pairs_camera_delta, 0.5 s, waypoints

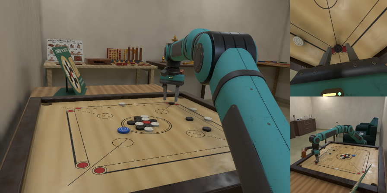R 125 9 1094, -5 97 23, -93 -13 33, 45. Base. Camera 289, 5 -97 -23

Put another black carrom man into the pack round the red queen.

position x=+13 y=-1 z=+21 rotation rx=+0.2 ry=+3.0 rz=+0.6 | base forward=+0 left=+0 turn_left=+0.0
